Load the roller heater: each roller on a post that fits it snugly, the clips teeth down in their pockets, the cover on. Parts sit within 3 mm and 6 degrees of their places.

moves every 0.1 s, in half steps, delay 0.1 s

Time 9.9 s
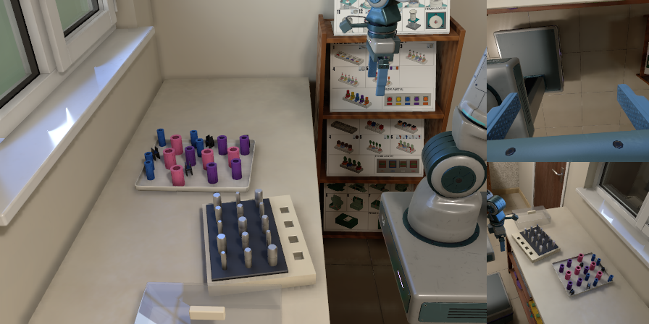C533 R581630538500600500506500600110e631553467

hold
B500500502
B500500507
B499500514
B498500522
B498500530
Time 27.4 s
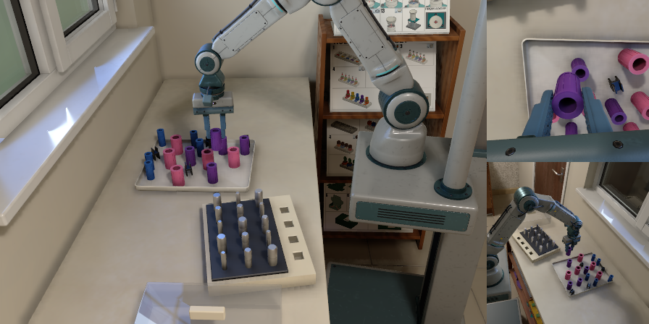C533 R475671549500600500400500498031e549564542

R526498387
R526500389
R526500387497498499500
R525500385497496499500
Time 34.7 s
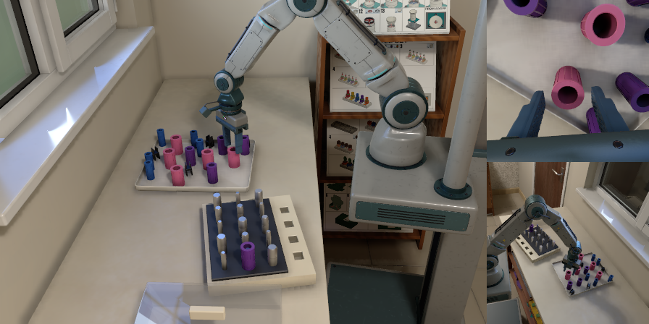C533 R485700579500600500442500582052e537575553

R500524500
R500508500
hold
hold
R500500500500500500481
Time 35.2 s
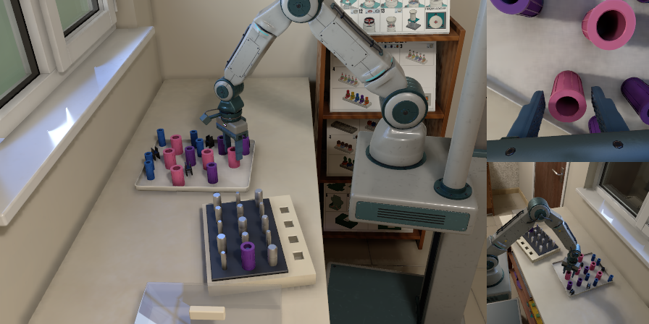C533 R485703579500600499443501582052e535577554

hold
hold
R500500500500500500492
R500480500
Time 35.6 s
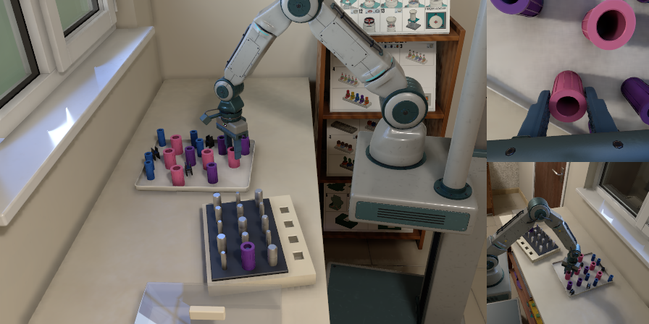C533 R485703579500600499443500582038e535577554

R500444500
R501410497501496502500
R502392493500490500500
R499396475502484499500
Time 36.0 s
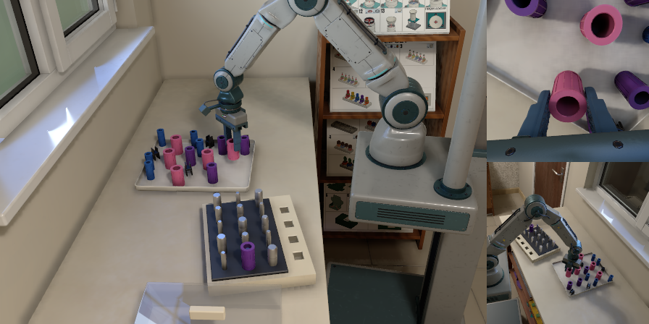C533 R485693579499600500442500581037e540572552

R496410448502480499500
R496432418500478500500
R496458399499478498500
R495480391499478498500
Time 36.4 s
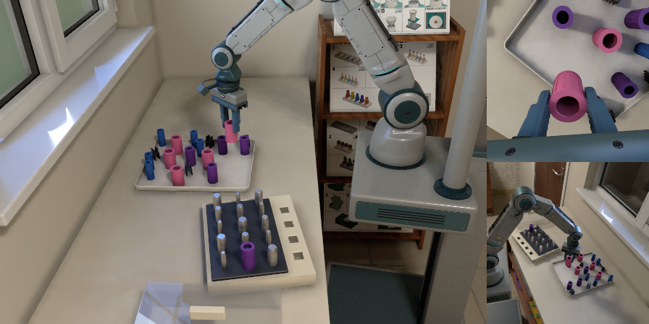C533 R484674569500600500431499573037e552563546

R496494387500478500500e511494458
R495498385498476501500e506498457
R495500385498476501500
R496500387500476500500
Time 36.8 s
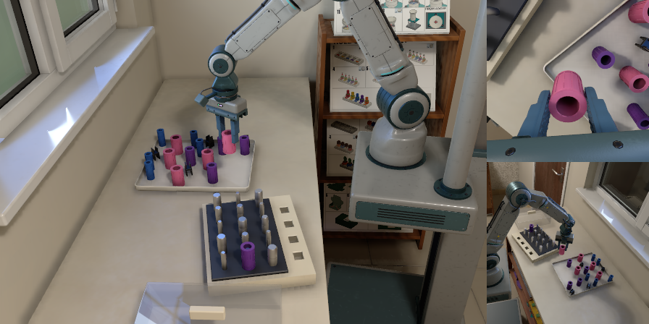C533 R483671543500600500419500558037e554562536

R496500387500476500500
R496500387500474500500
R496500387500474500500
R496500387500476500500
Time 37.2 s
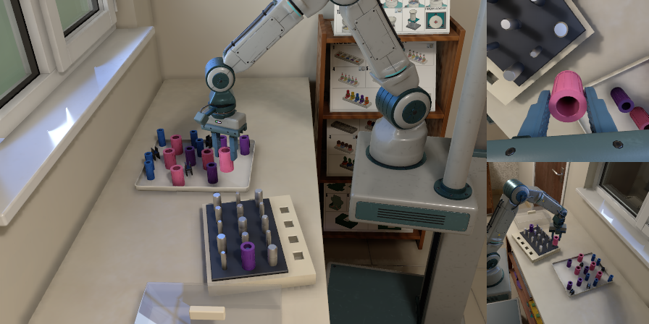C533 R482671522500600500411500545037e554563530

R495498385498476501500
R496500387498478501500
R496500389500478500500
R496502387500478500500
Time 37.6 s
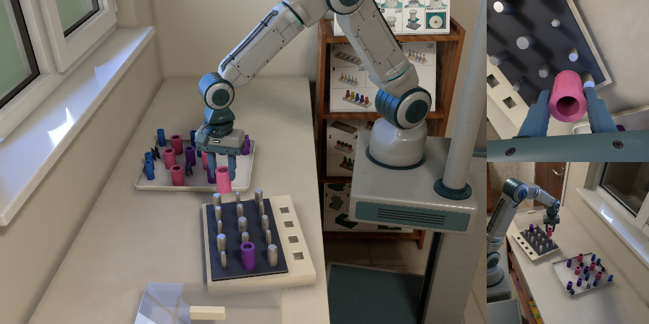C533 R481671495500600500404500527037e550567520

R495504385498478501500
R497512397498480501500
R497524414500484500500e481534452
R498526441500488500500e487528462
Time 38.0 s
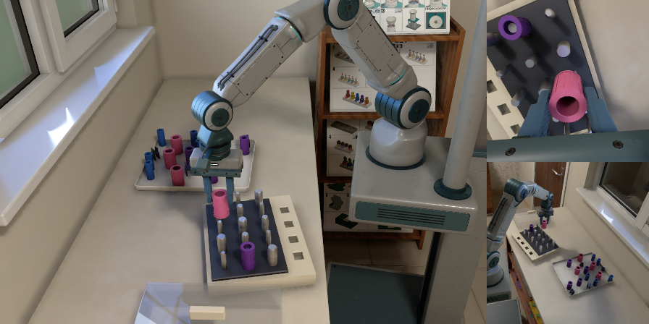C533 R480673472500600500401500512037e545574510

R499514473
hold
hold
hold
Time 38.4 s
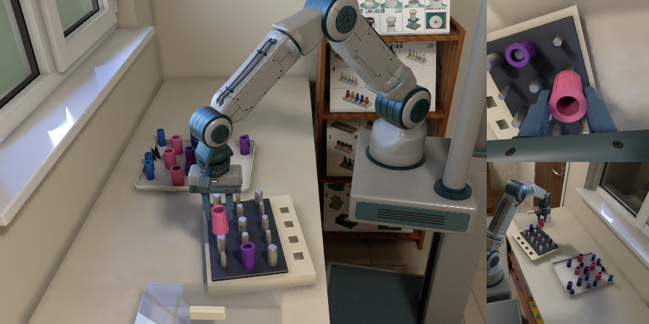C533 R479676467500600500400500508037e545575508

R501516502
R501532504
R501542504
R501544502
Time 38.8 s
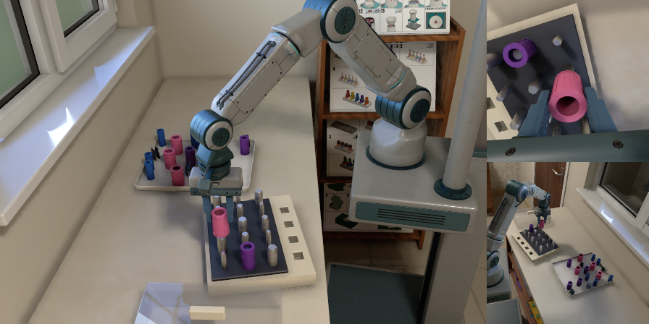C533 R479680467500600500400500508037e543577507

R501552502
R500558500
R500548500
R500530500
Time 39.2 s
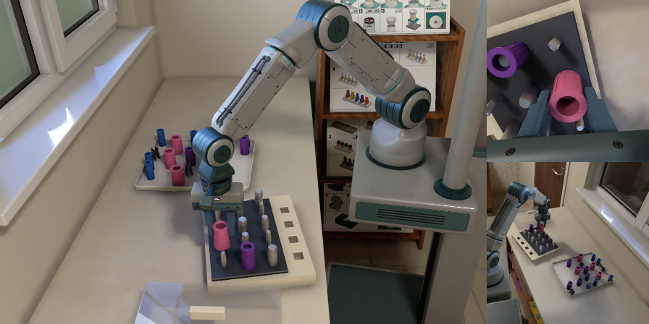C533 R479691467500600500400500508037e539582505

R501512502
hold
hold
R500502500500500500513
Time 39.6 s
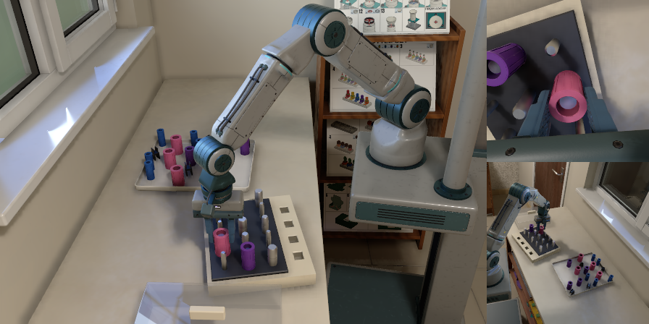C533 R479694467500600500400500508037e539582505

hold
hold
hold
R501492502
R501464502
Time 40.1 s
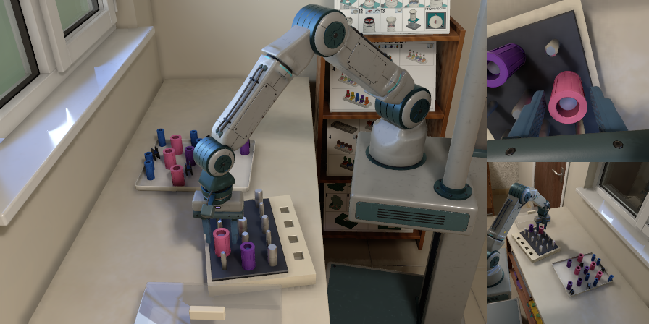C533 R479694467500600500400500508050e539582505

R499436509500502500500
R496430536500506500500
R491446569500512500500
R487470594500518500500
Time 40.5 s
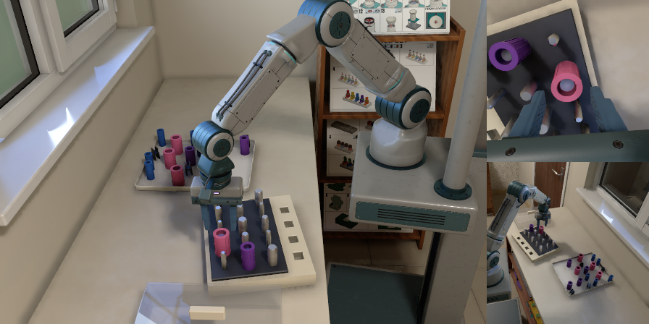C533 R479682472500600500401500511050e543575511

R486490603500522500500
R486502605500522500500
R487506607500524500500e500486536
R487504607500524500500e499490534
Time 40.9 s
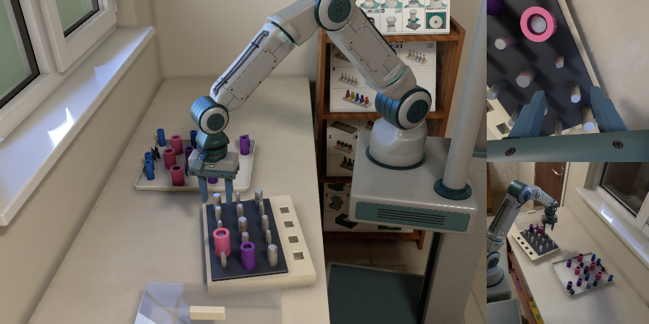C533 R476680491500600500403500524050e544572518

R488504604500524500500e498494535
R486506605500524500500
R487506607502526499500
R487506607502526499500
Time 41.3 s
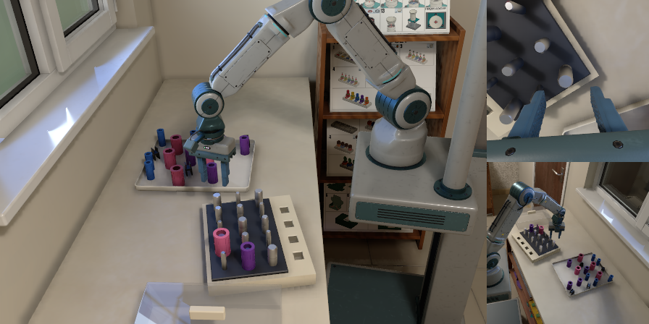C533 R474681513499600500409500541050e544570526

R487506607500524500500
R486506605500524500500
R486506605500524500500
R488514602500522500500
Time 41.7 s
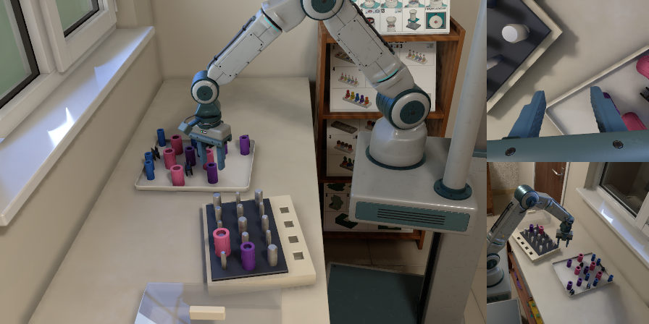C533 R471683538500600500419500559050e541571536

R488524598500520500500
R490540578500516500500
R493550551500512500500
R496536525
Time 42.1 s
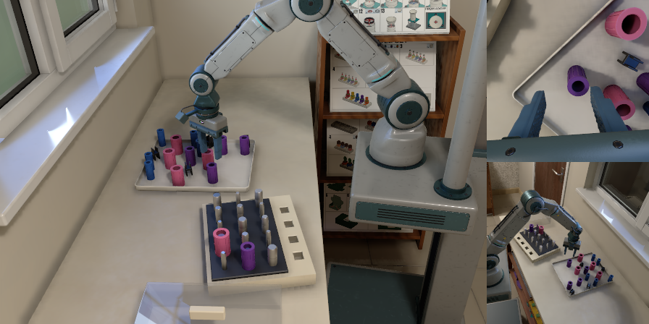C533 R469687555500600500427500568050e537574543

hold
hold
hold
R499526498
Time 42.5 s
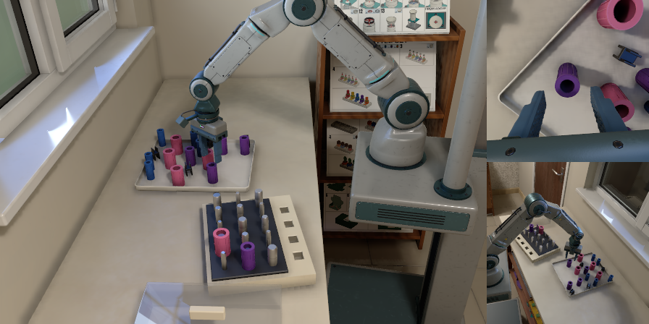C533 R469692558500600500429500570050e534577544

R499548498
R499556498
R499544498
R502524499e487514492
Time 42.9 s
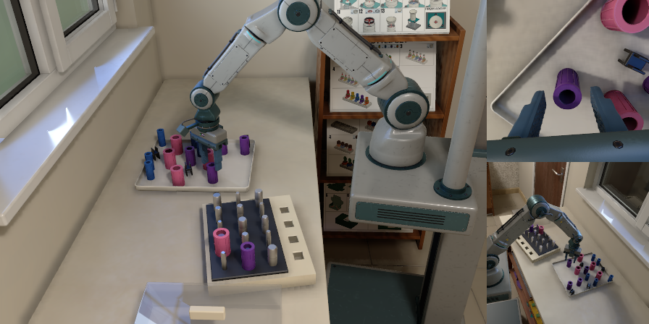C533 R469701558500600500429500570050e530581545

R502508499e494504489
R500500500e498500494
hold
R500500500500502500476
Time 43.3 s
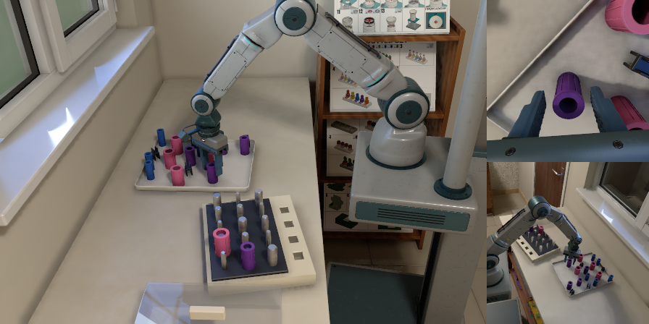C533 R469703558500600500429500570050e529582543

hold
hold
hold
R500494500
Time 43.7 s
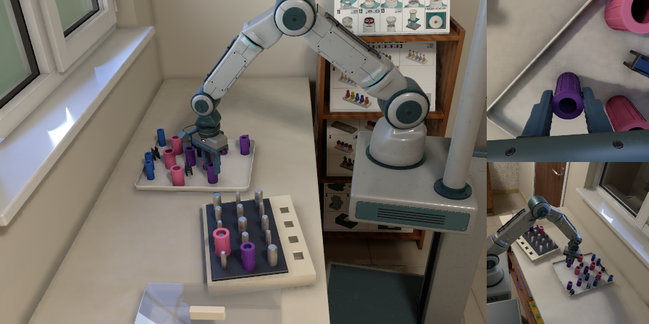C533 R469703558500600500429500571032e529582543

R500464500500500500492
R500430500500498500500
R501404497500492500500
R506398492502488499500
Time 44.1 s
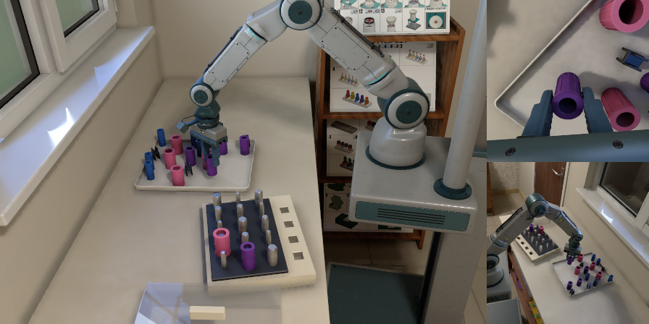C533 R469691558500600500428500569032e535576543

R513404472502484499500
R525416451500480500500
R537440430499478498500
R546464414499478498500
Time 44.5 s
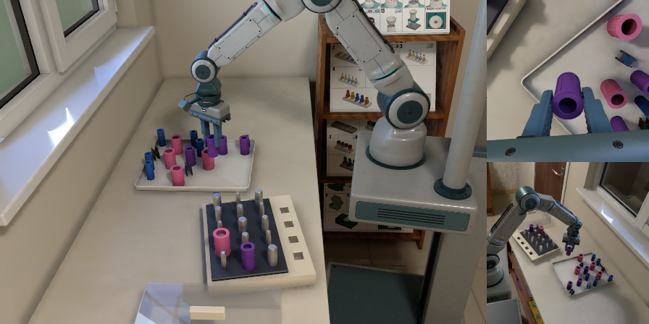C533 R472674550499600500420499560032e544568541

R547484407500476500500
R549494404500476500500
R551498405500476500500
R549500406500476500500
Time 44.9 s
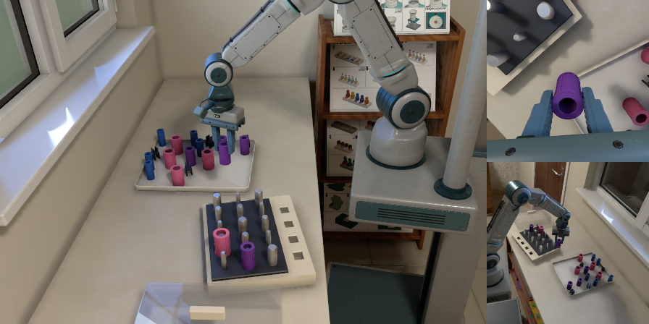C533 R483671528500600501410499544032e555561534

R549500406499476498500
R549500404499476498500
R549500404500476500500
R551500403498476501500
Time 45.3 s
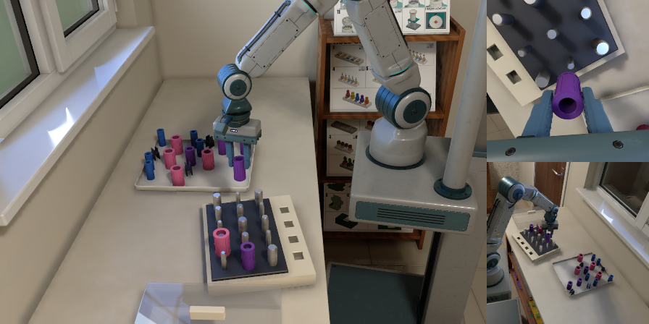C533 R494671508500600501404500527032e560559528

R551502405500478500500
R548506409499480498500
R541518419499482498500
R532528440498486501500
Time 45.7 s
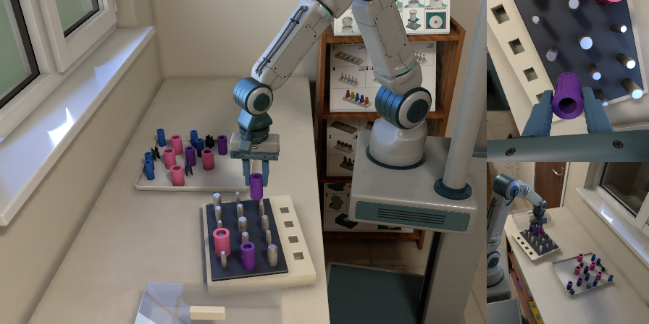C533 R503673489500600501401500512032e562559523

R518522466498492501500
R507506489500496500500
hold
hold
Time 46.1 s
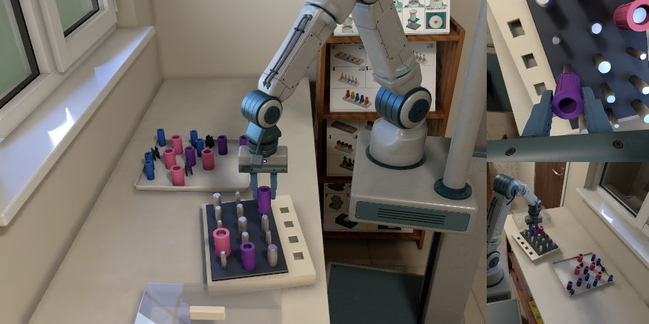C533 R506676484500600500400500508032e562560521

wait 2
R500518500
R499534498
R499544498
R500544500e481516481
